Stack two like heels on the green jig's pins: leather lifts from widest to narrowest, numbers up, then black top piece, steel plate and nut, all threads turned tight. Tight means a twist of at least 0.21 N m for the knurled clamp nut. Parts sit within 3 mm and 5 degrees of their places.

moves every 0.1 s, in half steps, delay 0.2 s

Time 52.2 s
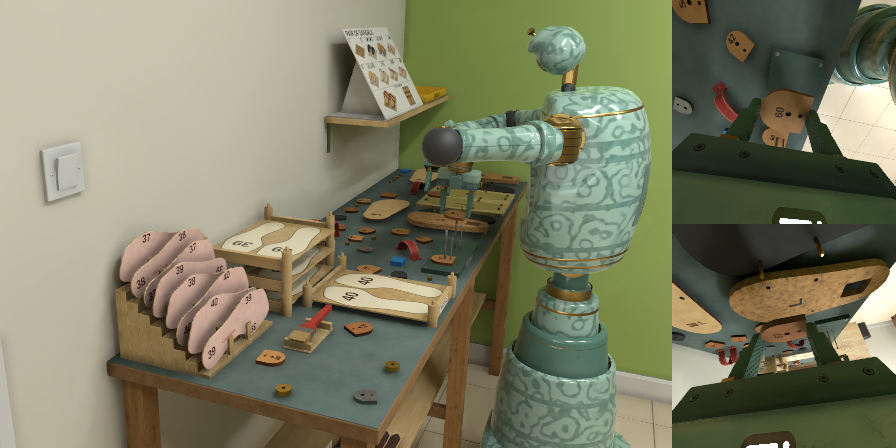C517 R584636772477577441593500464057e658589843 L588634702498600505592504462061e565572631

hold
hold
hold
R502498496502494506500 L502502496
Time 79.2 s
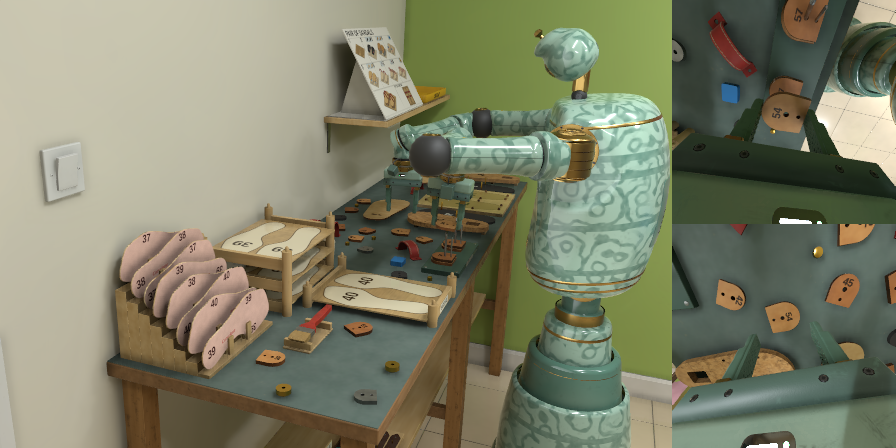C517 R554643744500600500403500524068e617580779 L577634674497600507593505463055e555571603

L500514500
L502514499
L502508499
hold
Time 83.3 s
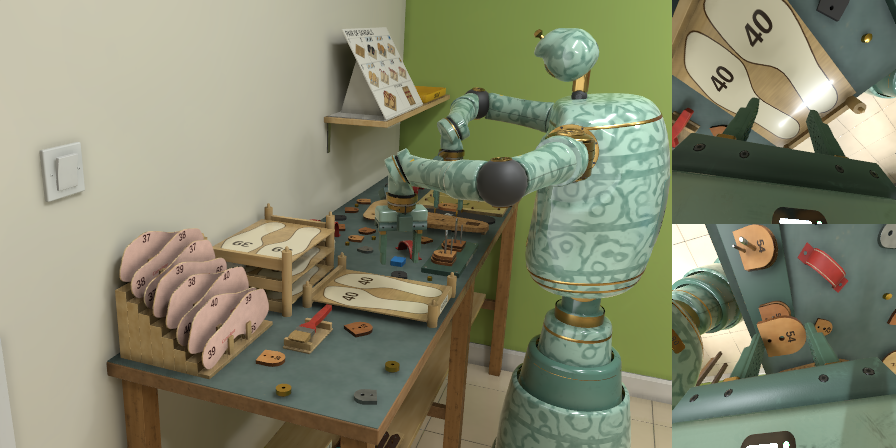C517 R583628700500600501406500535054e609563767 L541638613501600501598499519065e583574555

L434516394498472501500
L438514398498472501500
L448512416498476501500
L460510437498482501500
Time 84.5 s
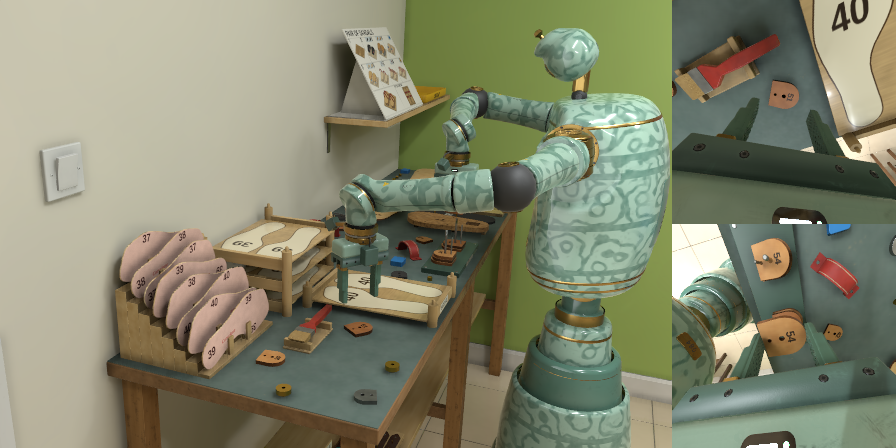C517 R585628695500600500407500537054e607563764 L518643576500600500586500551065e586575553

R513514528495500509500
R513514525496500508500e520524536
R510514521497500505500
R505516512
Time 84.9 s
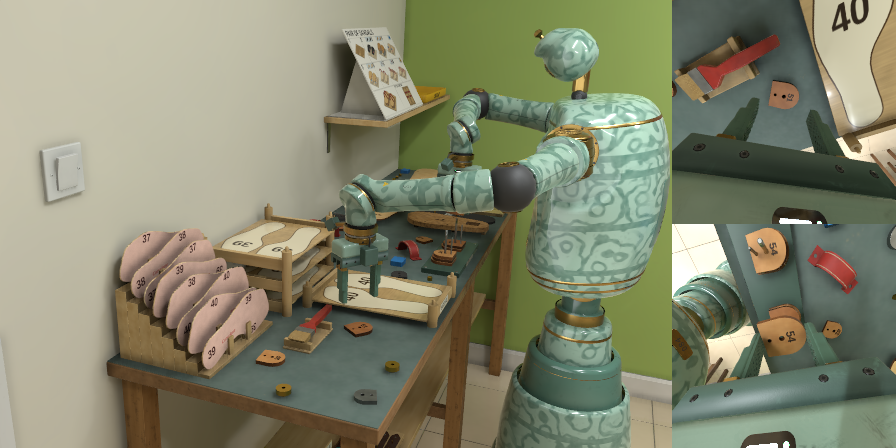C517 R587629699496600498407497537054e610565770 L518643576500600500586500551065e586575553

R503516503
R500514500
R500514500
R500514500
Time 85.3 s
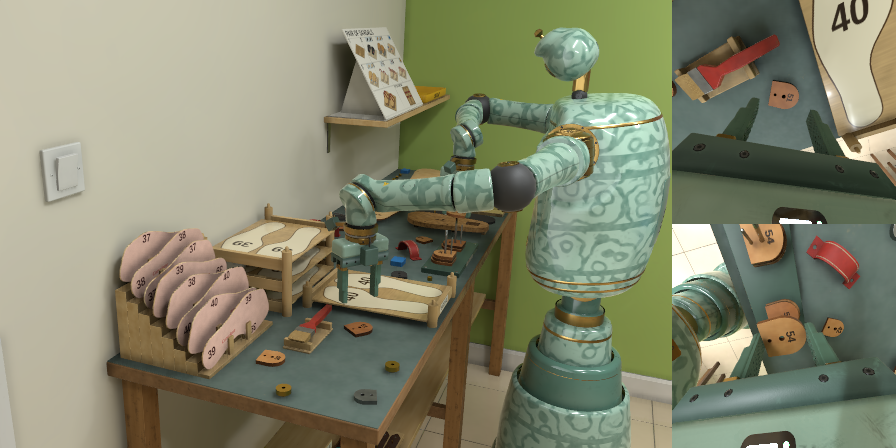C517 R588633702493600496407495537054e612569773 L518643576500600500586500551065e586575553

R503514500
hold
hold
hold
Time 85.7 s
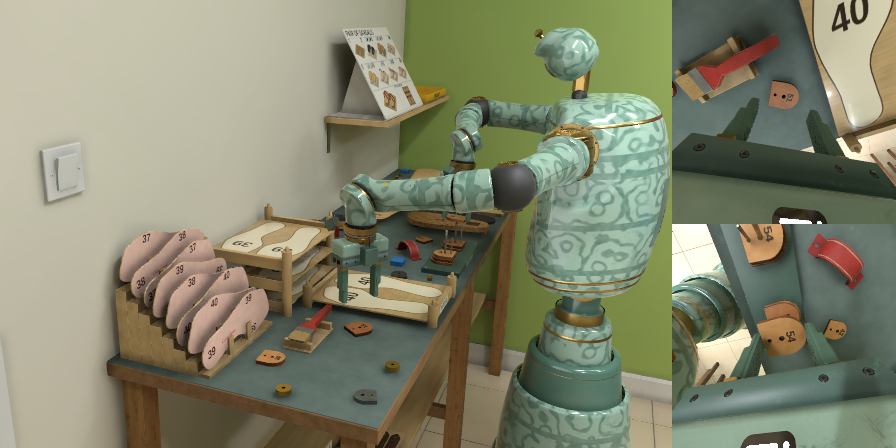C517 R588636702493600496407495537054e612571773 L518643576500600500586500551065e586575553

hold
R504504502 L502508499
R504512502 L504520499
R504526502502498496500 L504538499
R503542503505498491500 L504550499
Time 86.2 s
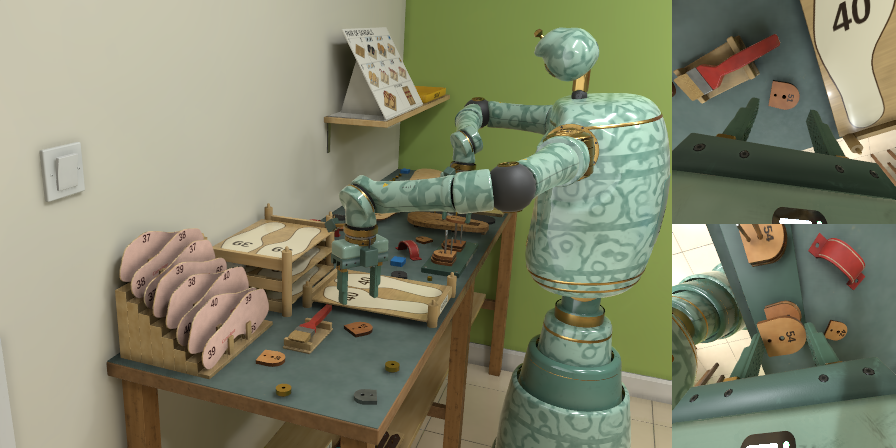C517 R588637702492600496407494537054e612572773 L518644576500600500586500551065e586575553

R501556502505500491500 L505554496498498501500
R501560502505500491500 L505550496
R501550502 L504542499e494502505
R501534502502500499513 L503532500
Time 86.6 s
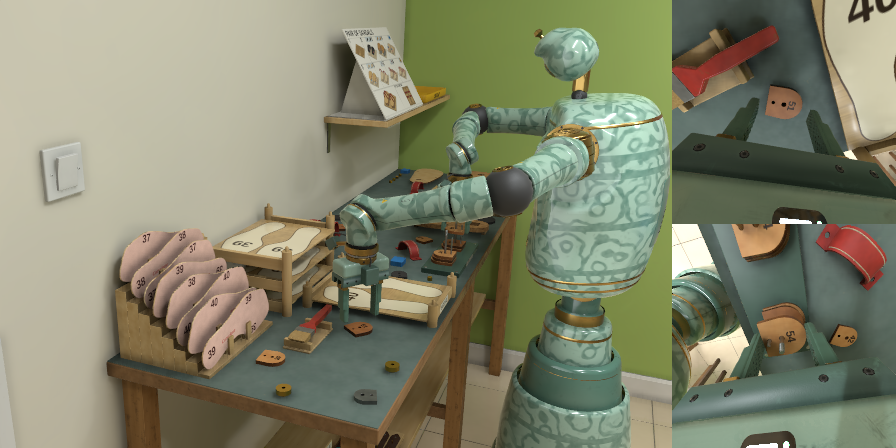C517 R588646703498600499407498536055e611576771 L519655575500600500586500551065e585577554

R501518502 L500520500
L500514500500500500460
L500508500500500500460
L500506500501500502460
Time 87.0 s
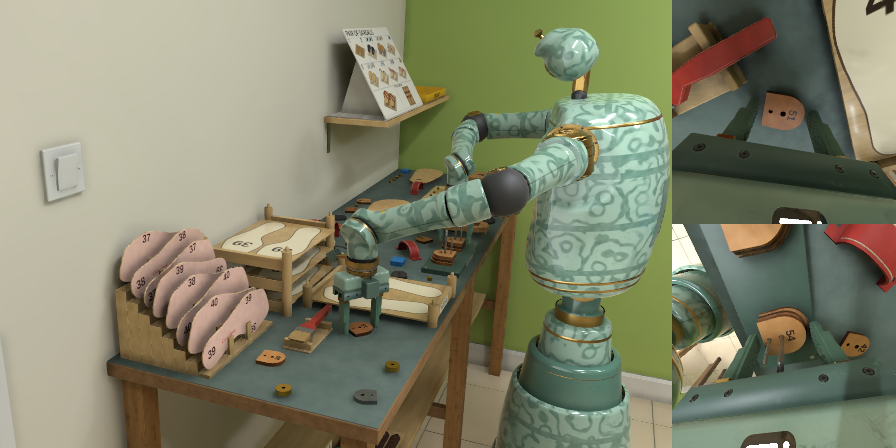C517 R588653703499600499407500536067e611582770 L520661575500600500586500551065e584578555

L500506500501500502490
L500506500498500501490
R499496498 L500506500498500501490
R499490498
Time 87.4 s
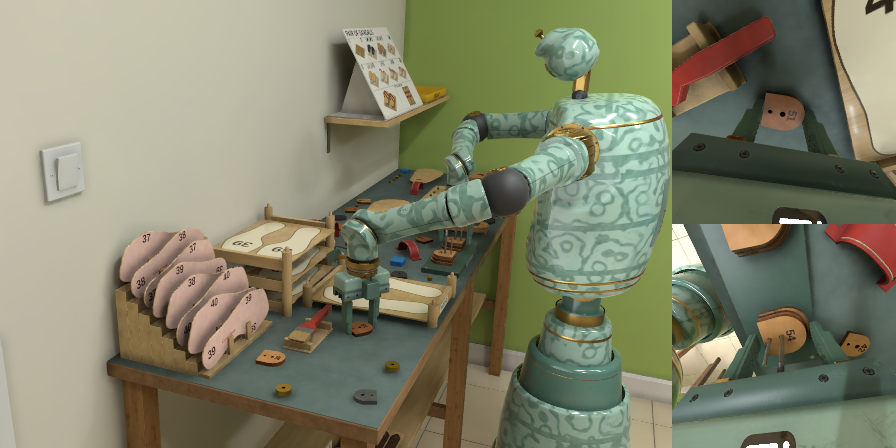C517 R588652703499600499407500536067e611582770 L520661575500600500586500551052e584578555

R499474498
R500456500
R500432500 L500500500
R500418503500498500500 L500492500
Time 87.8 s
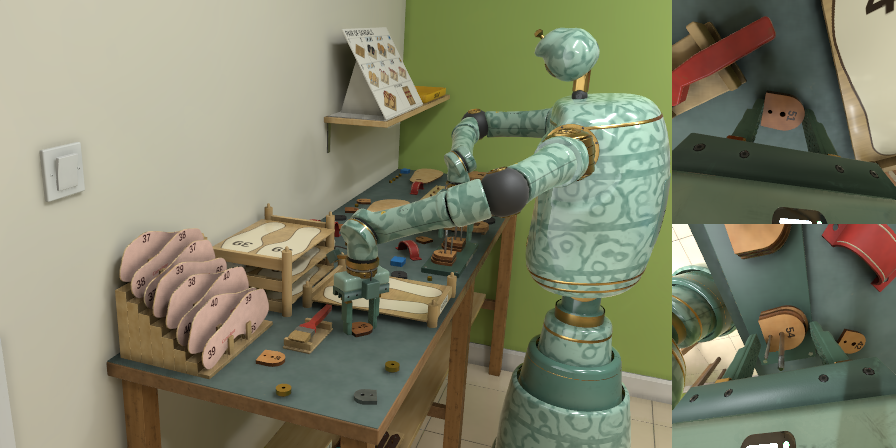C517 R588649703499600499407499536067e610580770 L520661575500600500586500551052e583578555

R494420518500492500500 L500472500
R491436539503482500497 L503450500500502500500
R484462571504468502500 L506434508500508500500
R477486597507456505500 L510432515500520500500
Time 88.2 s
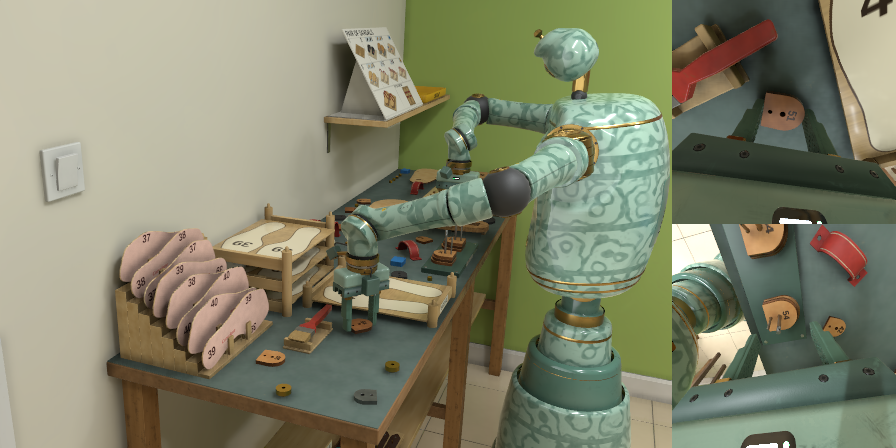C517 R587633705499600499405499532067e611569772 L520657575499600500586501551052e584578555

R471506618507446505500e560538572 L520440533500540500500
R469514628508442506497 L531454550499562498500
R469520631509440505500 L540470563499580498500
R469518631511440504500 L545480575500592497500
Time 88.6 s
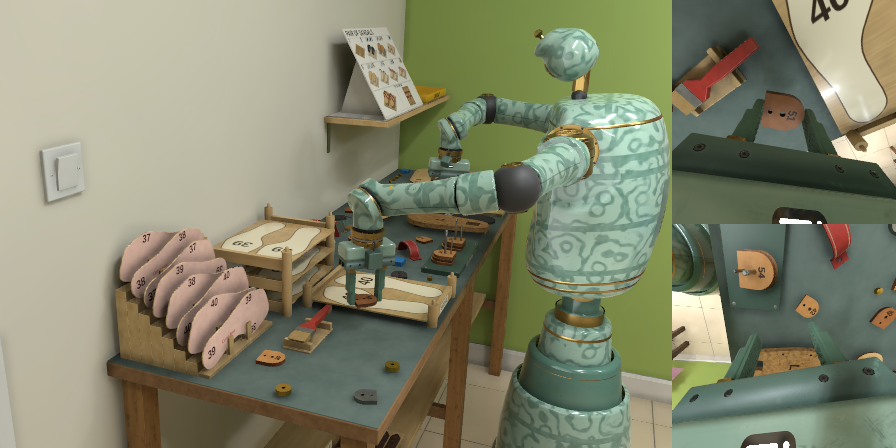C517 R582631726496600503400496500062e621570784 L523645580499600500595501532052e588575552

R469518631511440504500 L548486579502598499500
R467518632511440504496 L548488579500598500500
R468518629514440504500 L550488578500598500500
R470518622513444503500 L550486578499598498500e482494513
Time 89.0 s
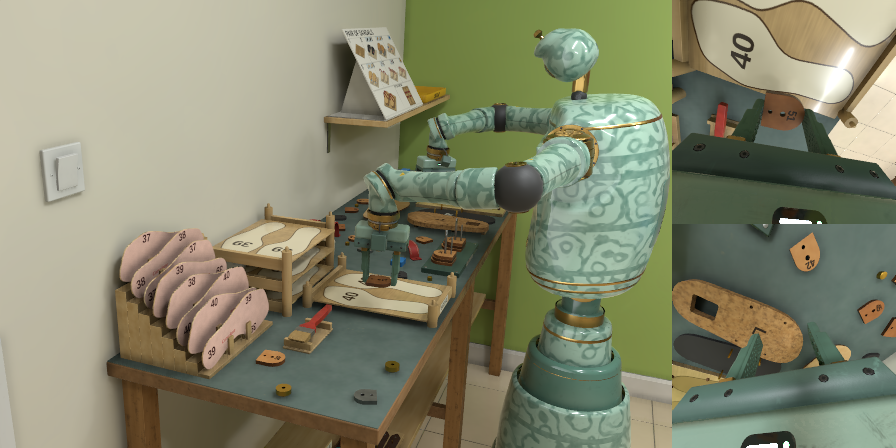C517 R576635752492599506410495458058e634578795 L532640595499600500595501467052e589575551

R476514602511454501500 L547486578499598498500e476494518
R482510578510466502500 L547486578500598500500e474494519
R488506542507480502500 L549488577502598499500
L549484577502598499500
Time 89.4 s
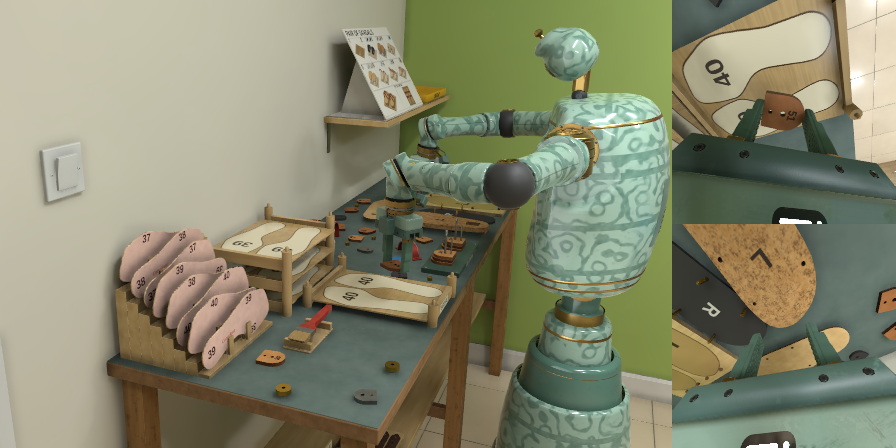C517 R570638776488599510431499428057e643583799 L541638611499600499550500414052e585574554

R500500500 L550486578499598498500
L548486579500598500500
L548486579500600500500
L547486578502600499500
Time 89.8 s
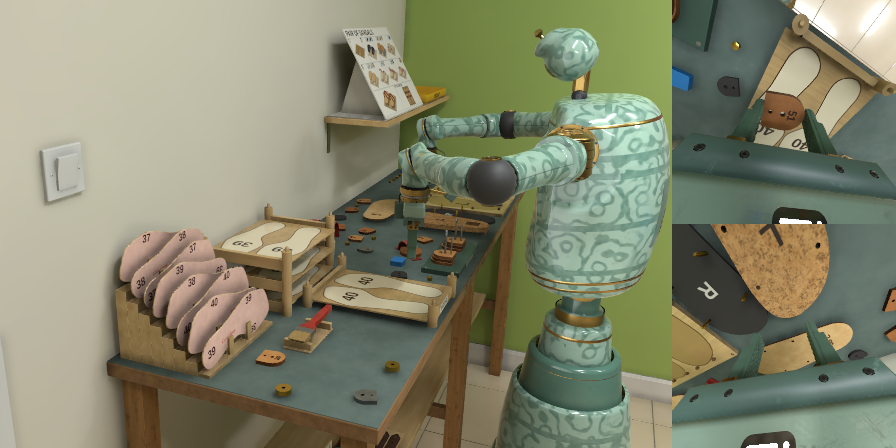C517 R569638779487598512435501424057e644584799 L551635628499600499482499402052e578574559

L549486577500598500500
L547486578500598500500
L550486578500598500500
L549486577499598498500
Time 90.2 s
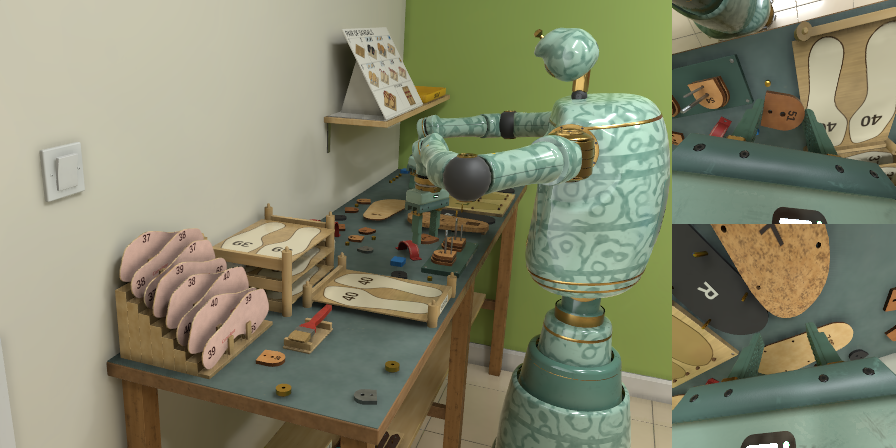C517 R569638779487598512435501424057e644584799 L561632644499600500422499438052e569575570

L547486575500596500500e462500582
L545486572502590499500
L537488560502574499500
L530492545500556500500
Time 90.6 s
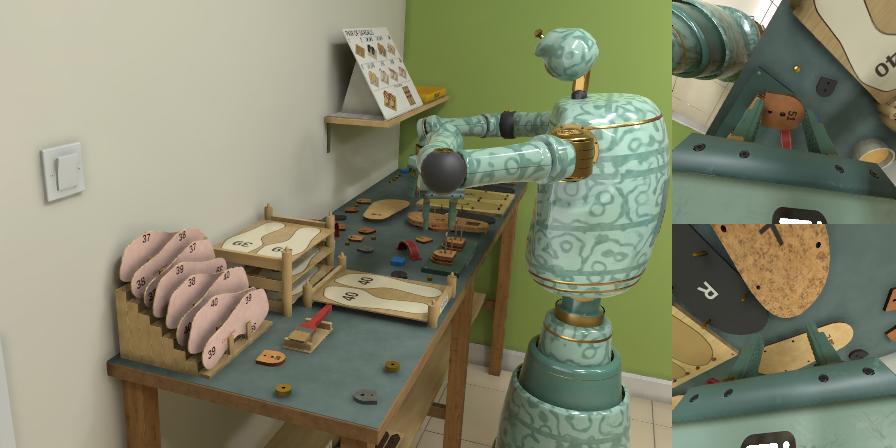C517 R569638779487598512435501424057e644584799 L571629660499600499400499503052e560576587

L515496524500532500500
L505498509
L500498500
hold
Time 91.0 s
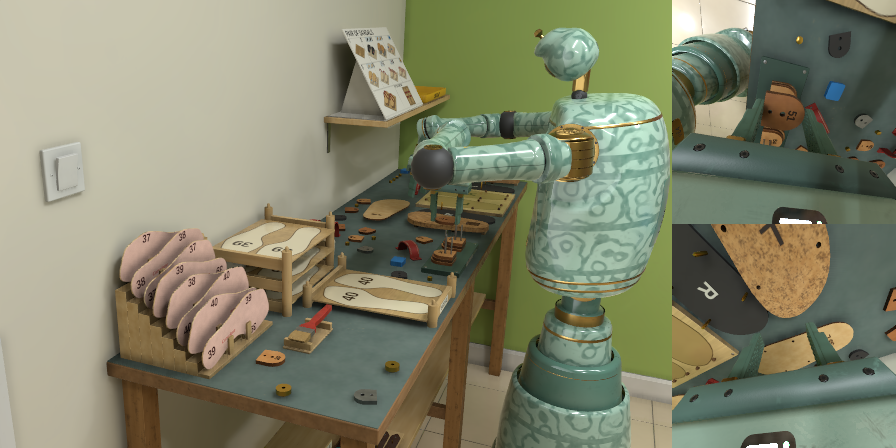C517 R569638779487598512435501424057e644584799 L576628668500600500407500537052e556577599

hold
L504504505501500502500
L506510510504502502500
L507514518507502505500
L507516520507500505500
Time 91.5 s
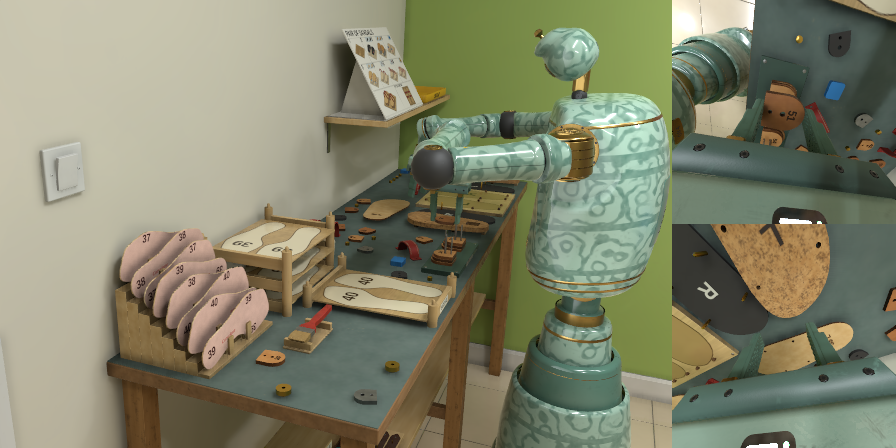C517 R569638779487598512435500424057e644584799 L576628668499600500407499537052e556577599

L507518520505500506500
L507520515504500505500
L504518507
L501516502
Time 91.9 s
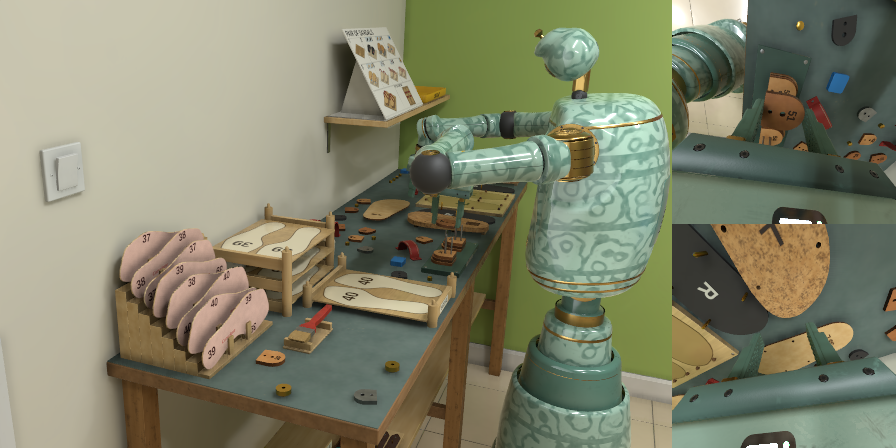C517 R569638779487598512435501424057e644584799 L577632672496600504407495537052e556580602

L500514500
L500514500
L502514499
L502514499
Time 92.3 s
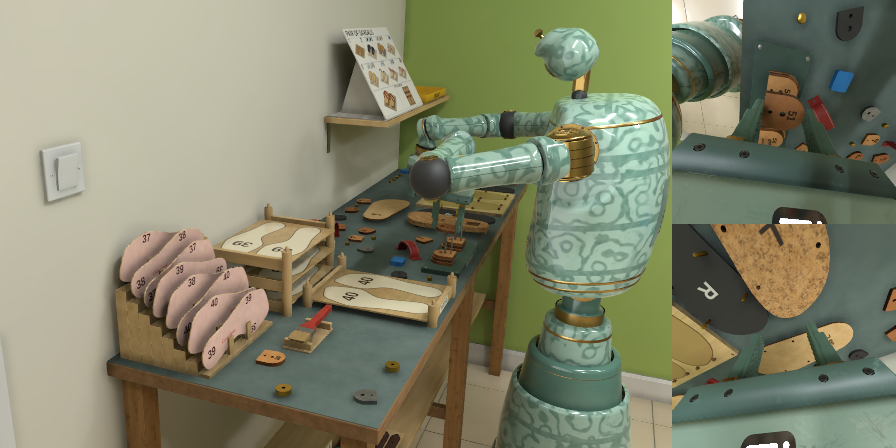C517 R569638779487598512435501424057e644584799 L577635673495600505408494537052e556583603

L502508499
hold
L500500500
hold
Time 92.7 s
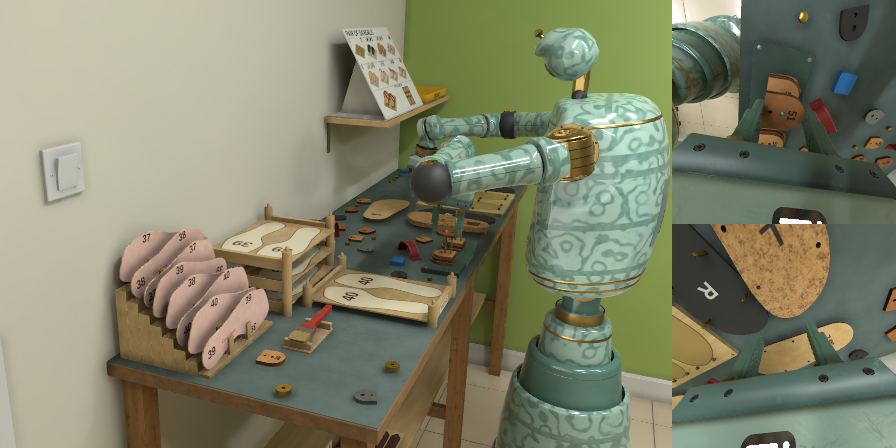C517 R569638779487598512435500424057e644584799 L577638673495600505408494538052e556585603

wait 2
L502502496
L503508495
L502522496499500498500
L500536497495500497500
L500548497489500496500
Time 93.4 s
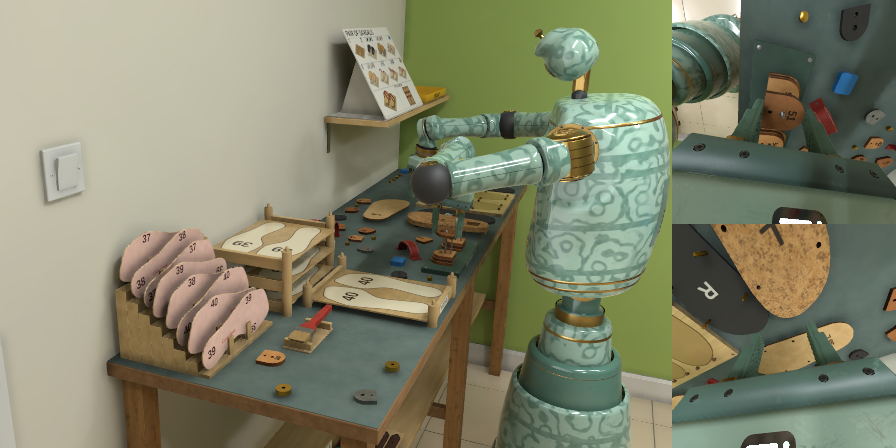C517 R569638779487598512435500424057e644584799 L578639673495600505408493537052e556586602

L499552498489500496500
L500544500493500498500
L500530500497500500513
L502514499
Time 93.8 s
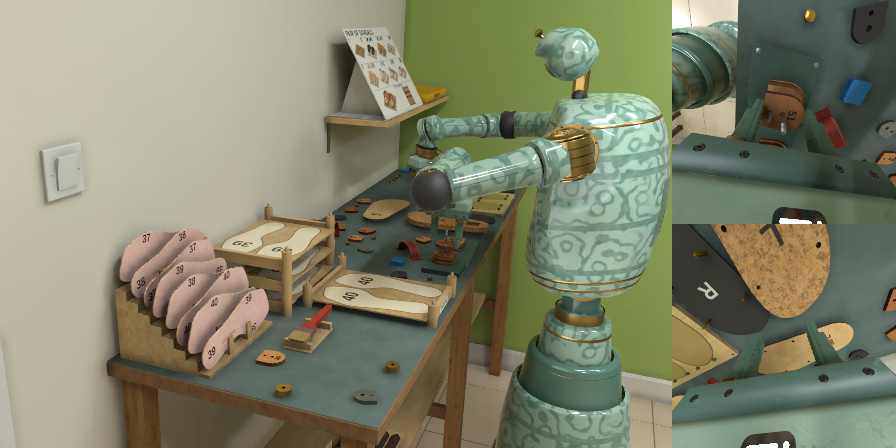C517 R569638779487598512435500424057e644584799 L577648673498600500407498538052e557591604

hold
hold
hold
L500496500
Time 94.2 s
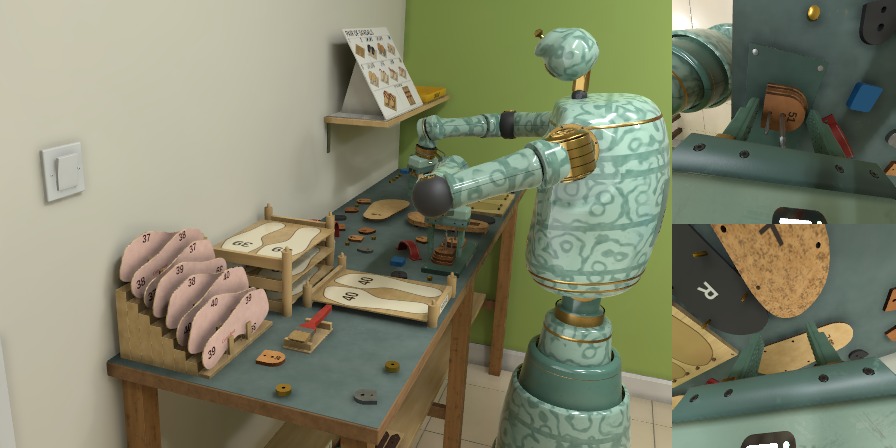C517 R569638779487598512435500424057e644584799 L577652673498600498407499538065e558594605

L500488500
L500470500
L502450499
L502428499
L502414499
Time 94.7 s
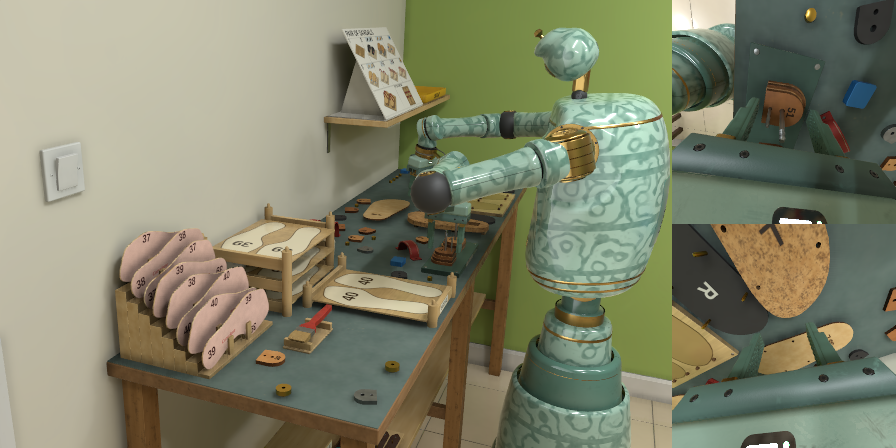C517 R569638779487598512435501424057e644584799 L577648673498600499407499538065e557592605

L500420500
L503438500
L503466500
L502486499
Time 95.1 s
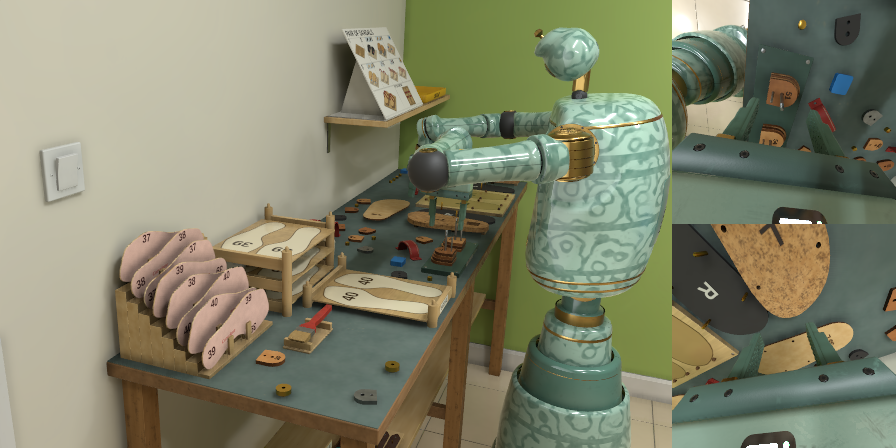C517 R569638779487598512435500424057e644584799 L577632673498600499407498537065e555580606

hold
hold
B500501500
B501508500
L500500500 B504520499
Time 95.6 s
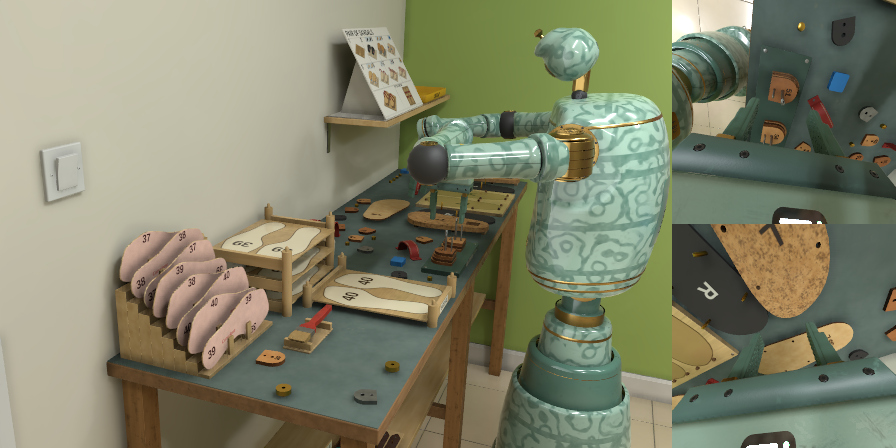C517 R569638779487598512435501424057e644584799 L577629673498600499407499538065e555576606

B507534499
R496498493500500500500 B510547499
B511556499
B512561498
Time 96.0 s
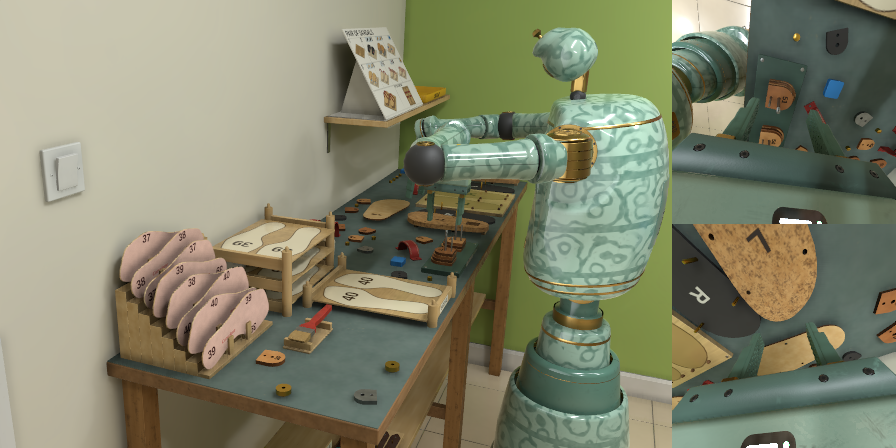C517 R566638774487598512435500424057e640584793 L574629668498600498407499538065e550576600

B512562498
B511558499
B510550499
B508540499
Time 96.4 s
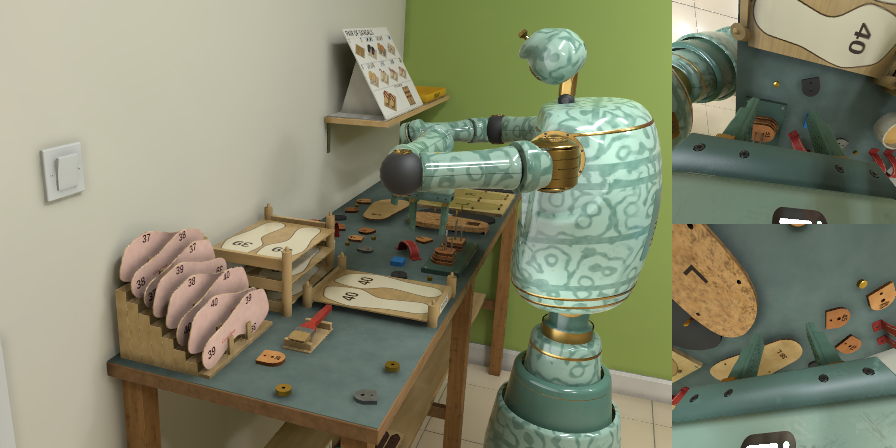C517 R554638755487598512435500424057e627584772 L562629649498600498408499538065e537576579

B505526499
B502512500
hold
hold
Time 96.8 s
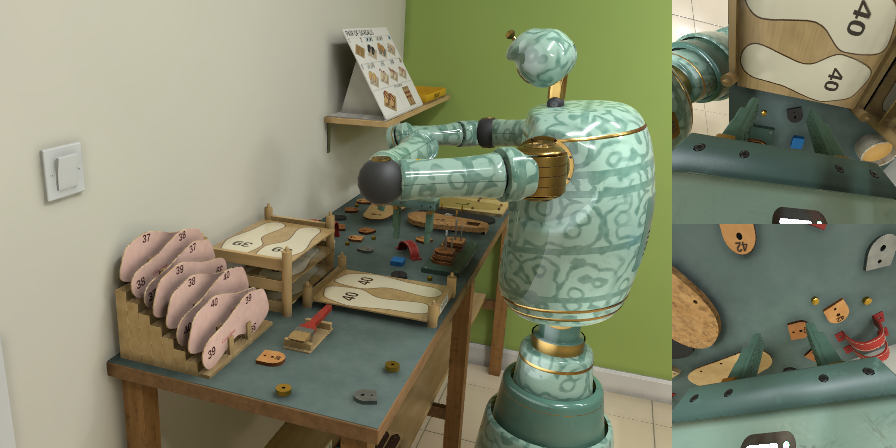C517 R542638738487598512434500425057e618584757 L550629632498600499408499538065e527576565

hold
hold
R490502501 L496500493500488500500
R478506508 L491500486500472500500
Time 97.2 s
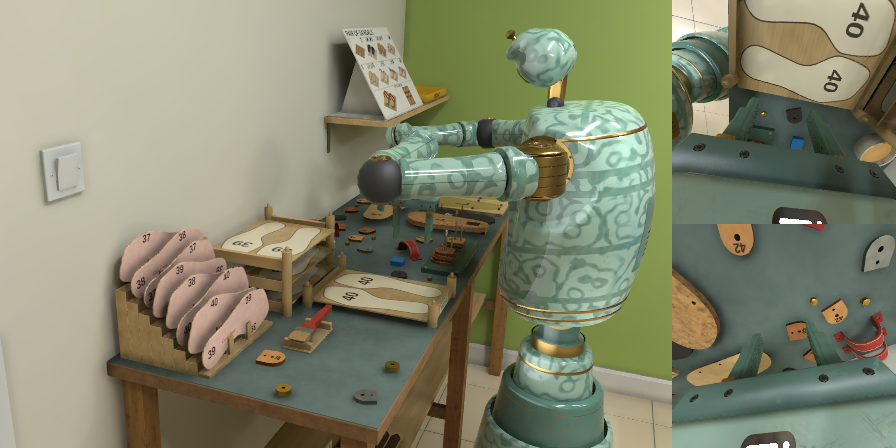C517 R543638738487598512434500425057e618584757 L550629632498600498408499538065e527576565

R459510513 L479504476501450502500
R445514515 L470506465503430500500
R443514516 L464506454503414500500
R452512514 L460506450501404502500
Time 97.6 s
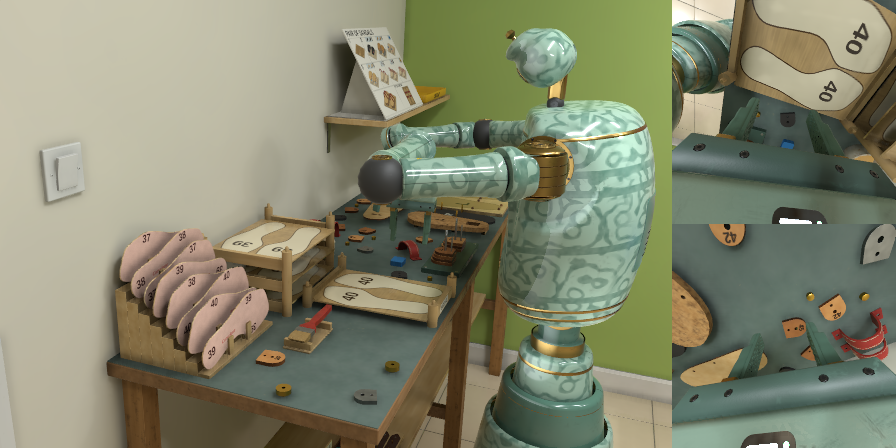C517 R538640739487598511434500425057e614585755 L548629629498600498402498520065e527575561

R472506508 L460506450501400502500
R491502502 L460506450501400502500
L460506450503400500500
L460506450503400500500
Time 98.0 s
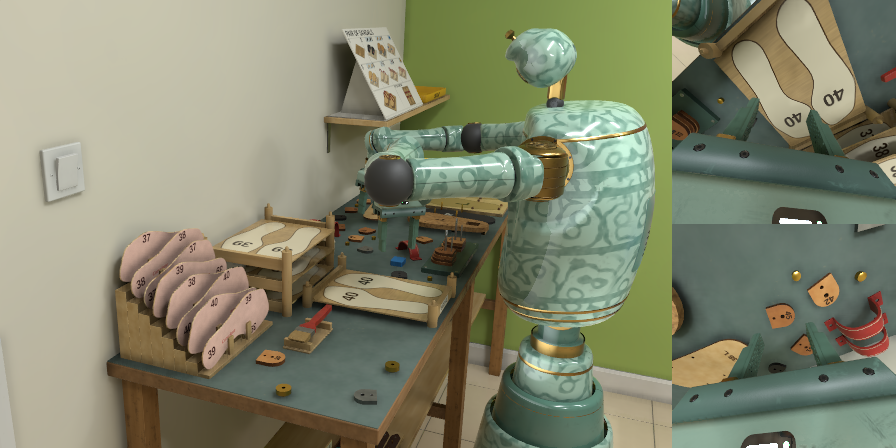C517 R528642742487599511434500425057e606587750 L540631619498600499411498455065e530572549

L460506450501400502500
L460506450500400500500
L460506450500400500500
L460508450501400502500
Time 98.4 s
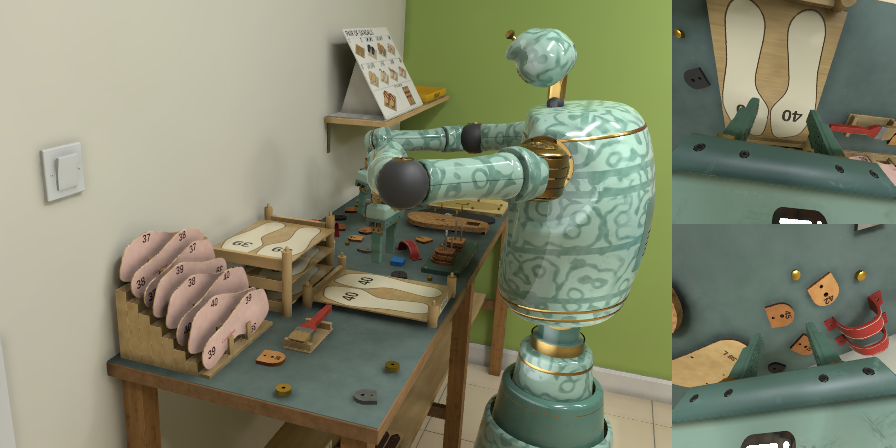C517 R528642742487598512434500425057e607587750 L532632609499600499463499407065e535570537

L460508450501400502500
L460506450501400502497
L459506448500400500497
L460506450500400500500
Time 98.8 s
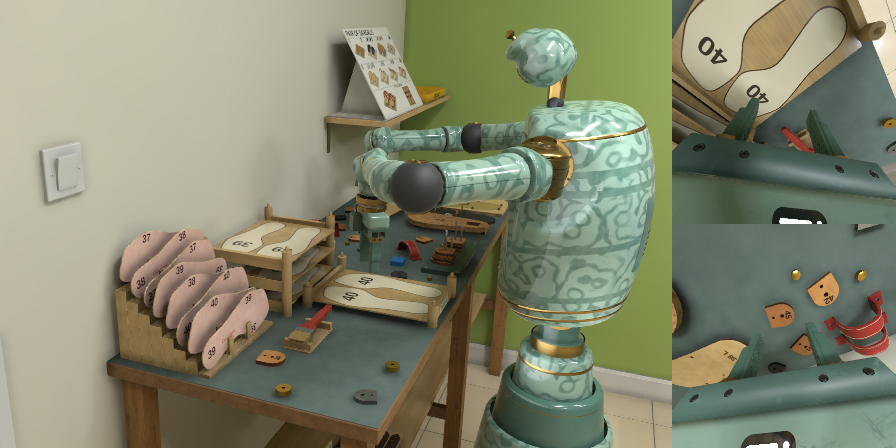C517 R528642742487598512434500425057e607587750 L523634598499600500533500406065e541570529

L460506450501400502500
L459506451501400502500
L460506450501400502500e517494480
L460508450500400500500e512492487
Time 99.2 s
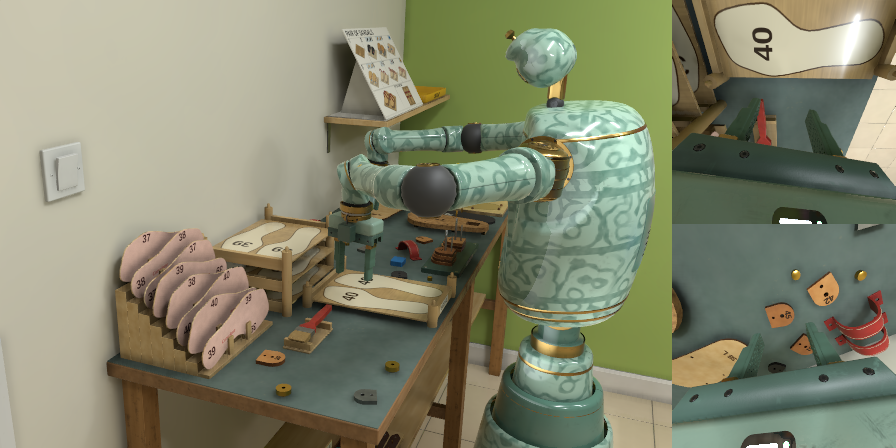C517 R528642742487598512434500425057e607587750 L515636588499600499587500451062e545570523

L460506450500398500500
L460506450502398499500
L460506450501400502500
L460508450501400502500
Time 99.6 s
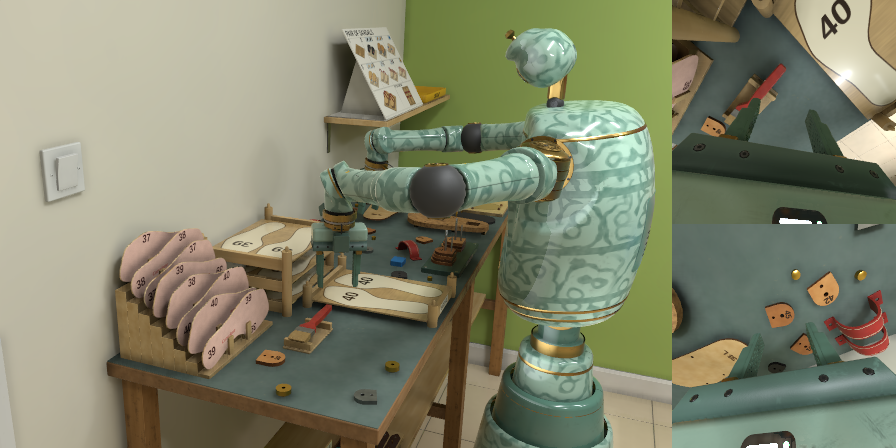C517 R528642742487598512434500425057e607587750 L506637578500600499598501522062e548569520

L460506450500400500500
L460506450500400500500
L459506451500400500500
L460508450501400502500e497494503
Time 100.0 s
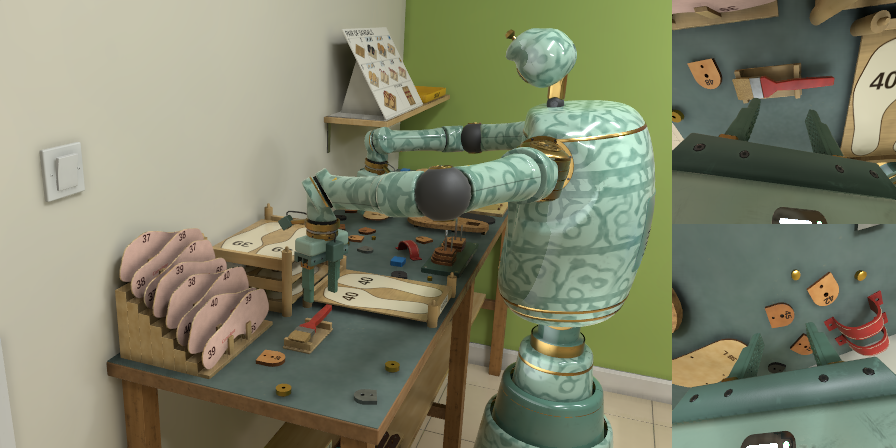C517 R528642742487598512434500425057e607587750 L498639567500600500558500581062e550570518

L460506450501400502500
L460506450500400500500
L462506451500400500500
L461506454500406500500
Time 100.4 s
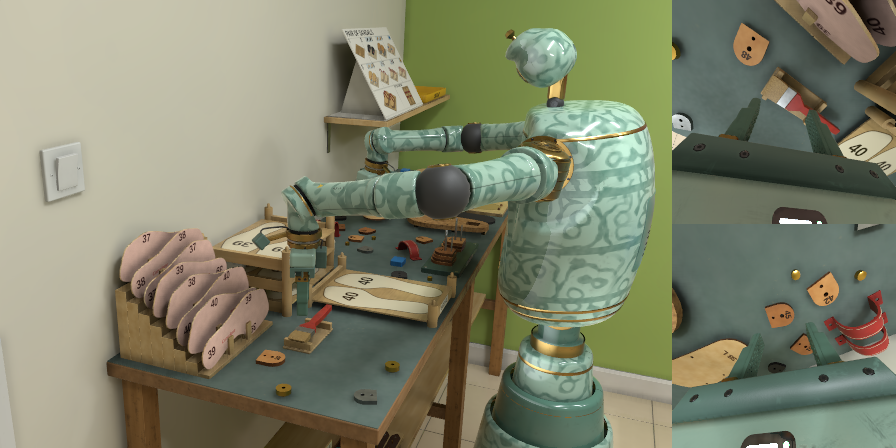C517 R528642742487598512434500425057e607587750 L489640557500600500490500599062e549569519

L476504471500440500500
L491500489
L502498499500498503500
hold
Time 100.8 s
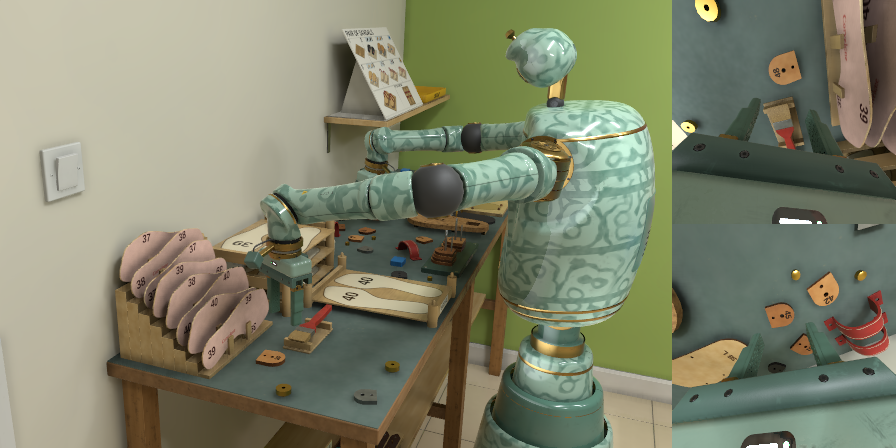C517 R528642742487598512434500425057e607587750 L482642548501600500434500575062e547569521

L502498499500500500500
hold
hold
L501500502
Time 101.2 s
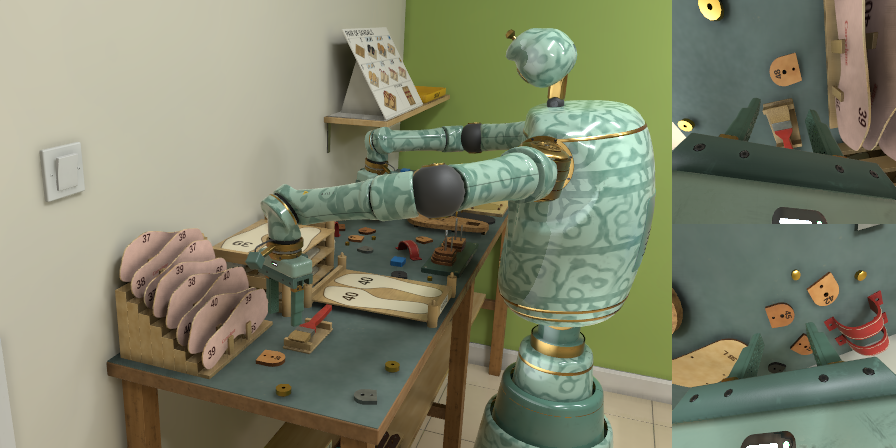C517 R528642742487598512434500425057e607587750 L482642547500600500433500574062e547569521

hold
L492500491500480500500
R501500502 L478502474500444500500
L471504462500426500500e487492516
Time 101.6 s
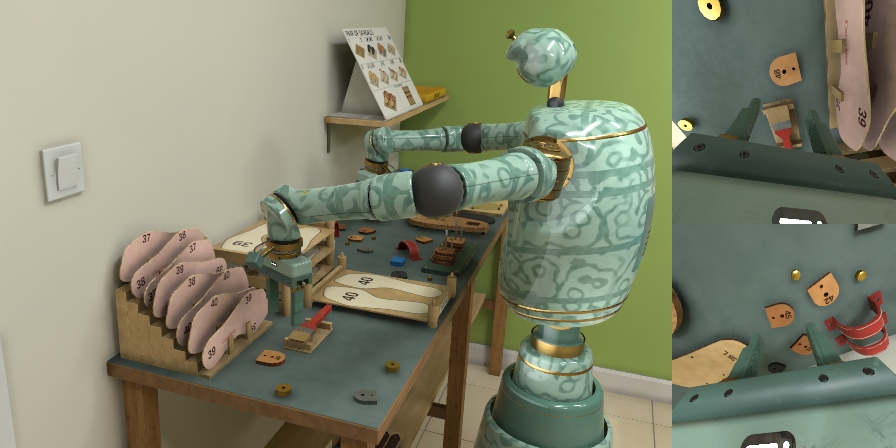C517 R528642742487598512434500425057e607587750 L482642548500600500432500574062e547569521

L473504465500432500500e486494517
R500498500 L481500477501454502500
L494500490500478500500
L500500497
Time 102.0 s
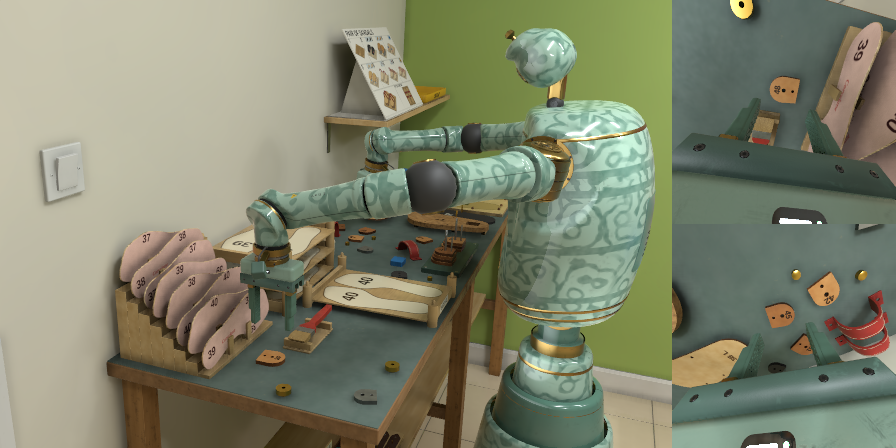C517 R528642742487598512434500425057e607587750 L476643541500600500406500535062e544569524

L500500500498500501500
hold
hold
R501508502 L503506500
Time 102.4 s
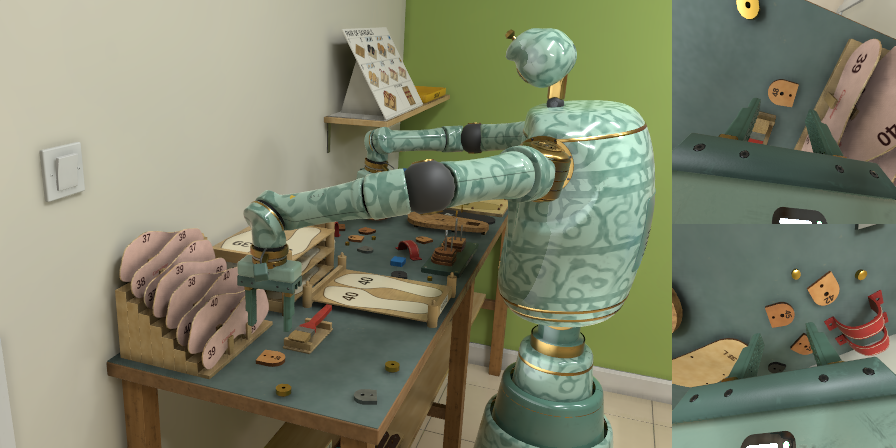C517 R528642742487598512434500425057e607587750 L476643540500600500405500530062e544569525

R500520503 L503518500
R498536507 L504536499
R495546507 L504550499
R498552507 L504556499
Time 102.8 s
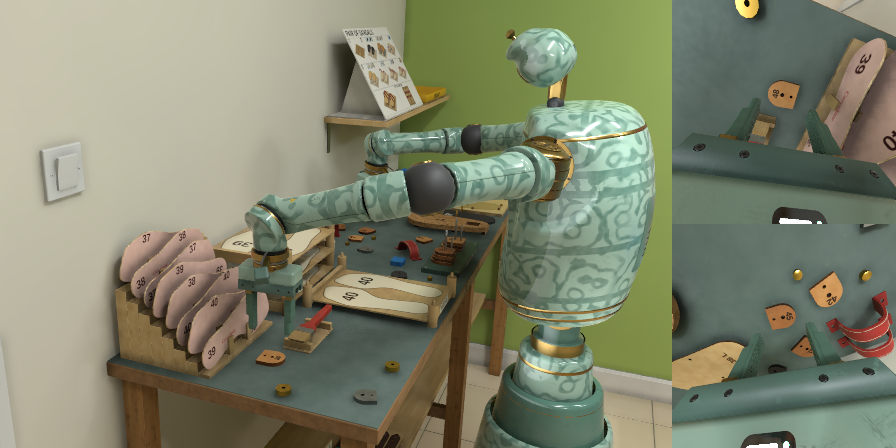C517 R528645743487598512434500425057e607588750 L476646540500600500405500530062e544569525

R498548504 L503550500
R498540504 L501540502
R500530503 L501530502
R500520500 L503522500
